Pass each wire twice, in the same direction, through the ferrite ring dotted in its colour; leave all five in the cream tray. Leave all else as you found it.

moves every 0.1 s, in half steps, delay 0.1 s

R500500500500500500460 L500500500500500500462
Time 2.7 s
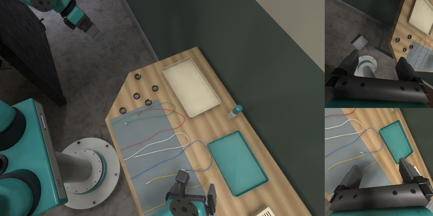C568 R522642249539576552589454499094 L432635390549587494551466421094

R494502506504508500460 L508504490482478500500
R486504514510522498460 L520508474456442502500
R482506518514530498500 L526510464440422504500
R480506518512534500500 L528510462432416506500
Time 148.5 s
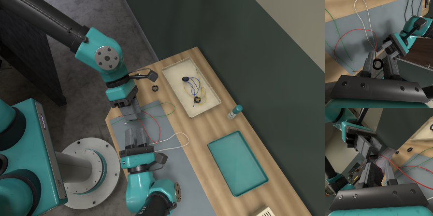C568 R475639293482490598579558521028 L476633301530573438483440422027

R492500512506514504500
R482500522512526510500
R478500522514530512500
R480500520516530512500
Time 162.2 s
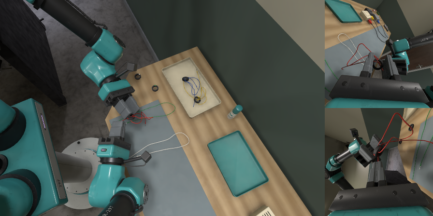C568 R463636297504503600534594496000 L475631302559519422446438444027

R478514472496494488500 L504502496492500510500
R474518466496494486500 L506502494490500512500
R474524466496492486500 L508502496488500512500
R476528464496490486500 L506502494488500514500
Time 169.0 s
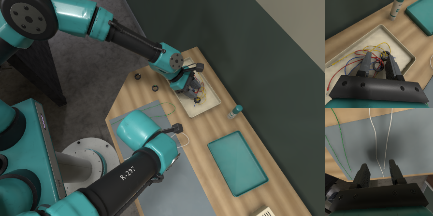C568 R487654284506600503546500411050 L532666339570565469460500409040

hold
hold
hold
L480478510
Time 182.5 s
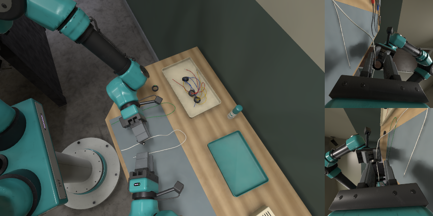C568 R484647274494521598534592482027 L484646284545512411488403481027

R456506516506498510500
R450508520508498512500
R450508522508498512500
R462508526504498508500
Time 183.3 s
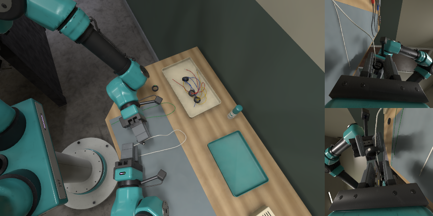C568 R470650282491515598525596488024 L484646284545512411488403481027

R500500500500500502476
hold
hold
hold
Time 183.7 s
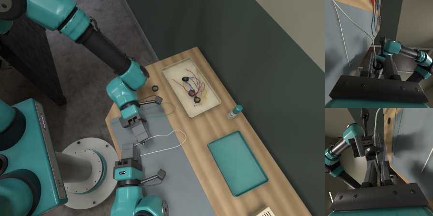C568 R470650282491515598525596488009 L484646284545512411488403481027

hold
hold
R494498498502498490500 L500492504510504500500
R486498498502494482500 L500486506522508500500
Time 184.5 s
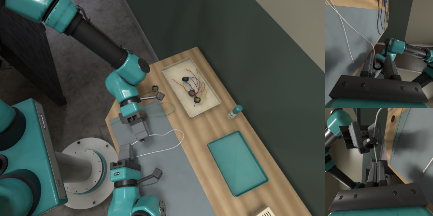C568 R467650282488514598541591492000 L484642286539530413487408463027

R488508494502490472500 L500478510538510500500
R490510496502492474500 L500478510536510500500
R492512496504492474500 L502480508536510500500
R496514494504492474500 L502480508536510502500
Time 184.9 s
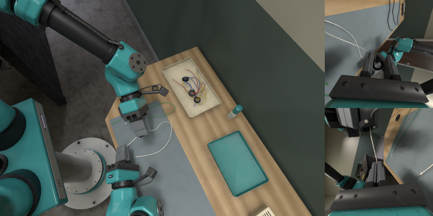C568 R464651281484515598560580497000 L484637289531553421482422440027

R500514494502492476500 L500482508532510502500
R502512496502494480514 L500484508528508500500
R502508498502496488500 L500492504516504500500
L500498500506502500500
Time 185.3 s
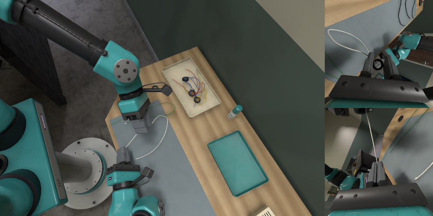C568 R464654279482516597573568503005 L485633291526571434477438425027

hold
R502496498500500500514
R520480486504502498500
R540462478510504498500
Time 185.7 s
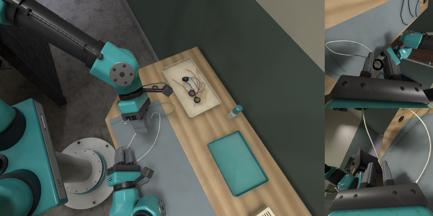C568 R464654279481516597574567504023 L485633291525572436477440423027

R554454496518504494500
R560454522526506492500
R560454532532508492500
R558456532530508492500
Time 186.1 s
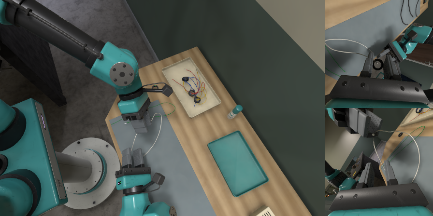C568 R475645279485504599577563509028 L485633291525572436477440423027

R536474520518506494500
R512492506
hold
R500500500
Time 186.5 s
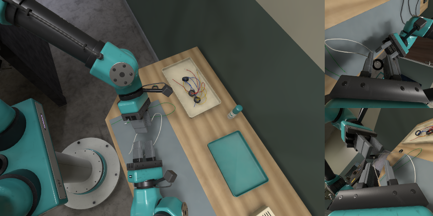C568 R483639283489491599580558515028 L485633291525572436477440423027

hold
hold
hold
hold
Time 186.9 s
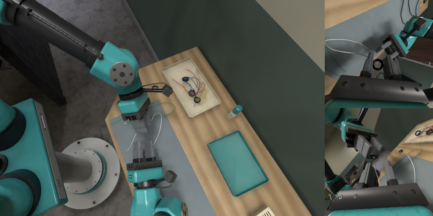C568 R483639283489490599580558515028 L485633291525572436477440423027

hold
hold
hold
hold
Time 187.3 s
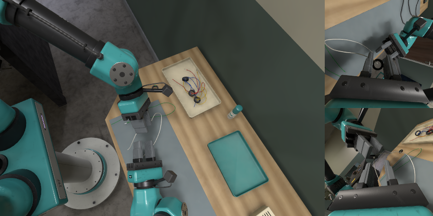C568 R483639283489490599580558515028 L485633291525572436477440423027

hold
hold
R490496508496490502497
R482494516490478504500
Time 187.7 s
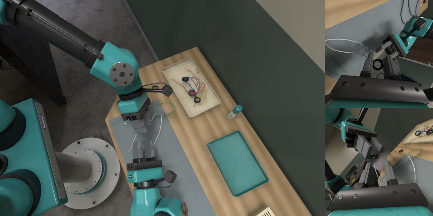C568 R483639283489490599580558515028 L485633291525572436477440423027

R478494522486476504500
R476496524488478504500
R480500524492486502500
R486506522
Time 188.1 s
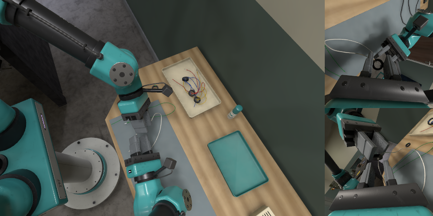C568 R478638287473498596575562523025 L485633291525572436477440423027

R490504514
hold
hold
R502500500500500500475
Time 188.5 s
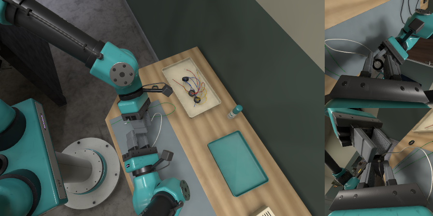C568 R476639290471499596575562523025 L485633291525572436477440423027

hold
hold
hold
hold
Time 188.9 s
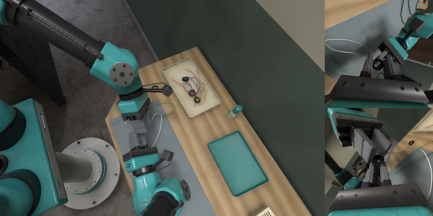C568 R476639290471499596575562523007 L485633291525572436477440423027

hold
hold
hold
R486508482496502504500 L500500502500488500500
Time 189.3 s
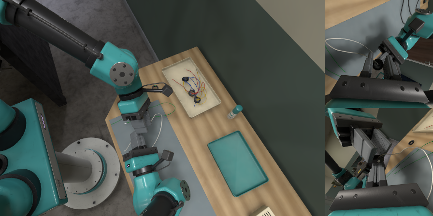C568 R476639290471499596575562523000 L485633291525572436477440423027

R472518464492504510500 L500500502498476500500
R468520456492506512500 L498498502498472498500
R470520456492506510500 L500498504500472498500
R470520458492506510500 L500498504500472498500
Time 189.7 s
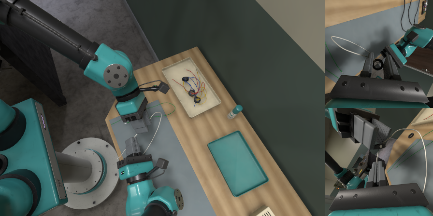C568 R471642284474502596571568518000 L485633291535572439488439421027

R468522458492506510500 L500502504498472498500
R468522458492506510500 L500500504
R470520458492506510500 L500498502500496500500
R470520458490506510500 L500500500
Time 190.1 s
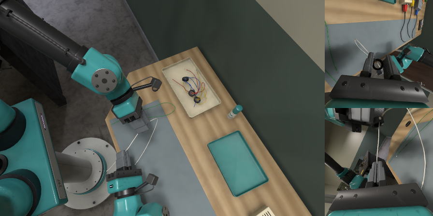C568 R464647275478506597567574510000 L485633292546571446501439421027

R470520458490506512500
R468520458492506512500
R468522458492504510500
R470522458492504510500
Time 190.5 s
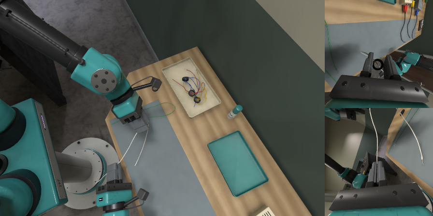C568 R458651265483511598560580502000 L485633292546571446501439421027

R470520458492506510500
R470520458490506510500
R468520458490506512500
R468520458492506512500
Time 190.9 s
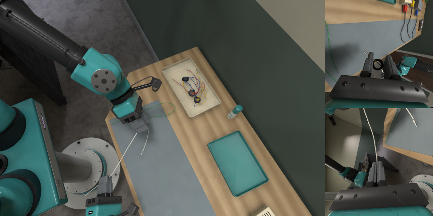C568 R451656256486516598554584494000 L485633292546571446501439421027

R476516466492504510500 L500500500498500500500
R510494504496502508500 L500502500488504494500
R546470544502498508500 L500502500478508486500
R562460560504496508500 L500498502474508482500
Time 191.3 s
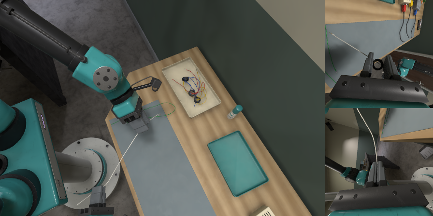C568 R448658250488519597547588488000 L484633292546568443499436423027

R566456562504498508500 L500496500472510480500
R564456562504498508500 L502498500470510482500
R564458562504498508500 L502498502470510482500
R564458560506498510500 L500496502472510480500
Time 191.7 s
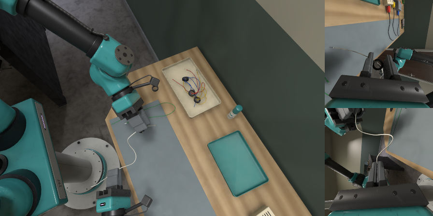C568 R461648264484516597541591492000 L484633292550549428485423438027

R564456560506498510500 L500496502472510480500
R564458560504500508500 L500498502470510482500
R564458562504500506500 L500498504472508482500
R564458560502498504500 L500500504484506488500
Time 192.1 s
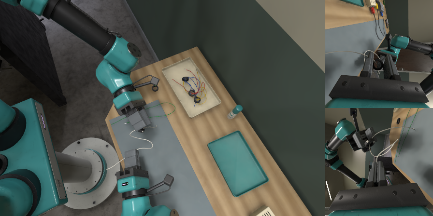C568 R476639277482512598535594495000 L484632292549525417470415457027

R564458560502500504500 L500500502494502496500
R562460556
R560464554500502500500
R560464554498502498500
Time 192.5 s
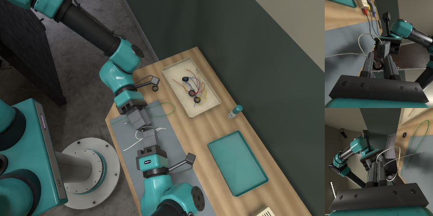C568 R490630291480510598532595497000 L484632292548516414465414464027

R560464556
R554466550498502498500
R546472542
R532480528
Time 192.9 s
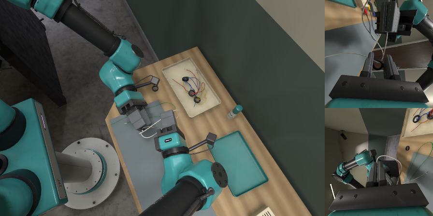C568 R503622302481512597533594495000 L484632292548516414465414464027

R520490516
R508494508
hold
hold
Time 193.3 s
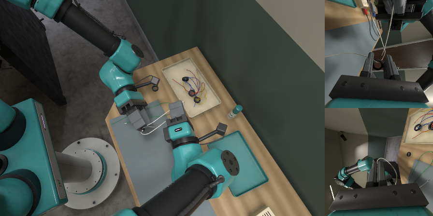C568 R508619307482512598533594495000 L484632292548516414465414464027

hold
hold
hold
R490506504
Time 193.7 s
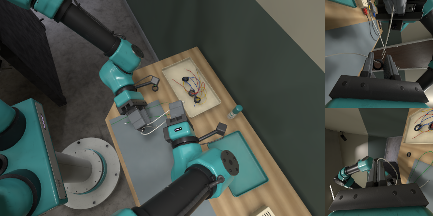C568 R507619307482512598534594495000 L484632292548516414465414464027

R482512508
R478512510
R482510506
R488508504
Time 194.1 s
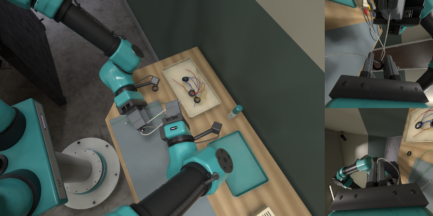C568 R504621308482512598534594495000 L484632292548516414465414464027

R492506504
hold
hold
hold
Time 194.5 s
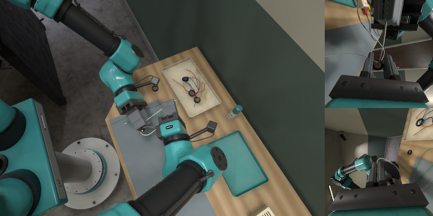C568 R502622309482512598534594495000 L484632292548516414465414464027

R500500494
R498502488
R494504482
R492508478
R488512476
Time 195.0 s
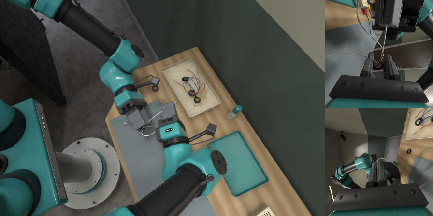C568 R502623307482512598534594495000 L484632292548516414465414464027

R482514476502500498500
R470520468514502494500
R462524460530504490500 L500500500500500498500
R462520460538506482500 L500498498508500490500
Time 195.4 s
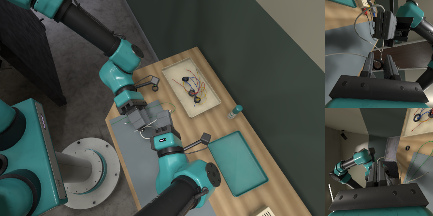C568 R497626301483508598536593499000 L484632292548516414465414464027

R466510468540504472500 L498496498514500480500
R474504478536502468500 L496496498520500474500
R484500486532500468500 L498498500522500470500
R490496490526498470500 L498496498520500472500
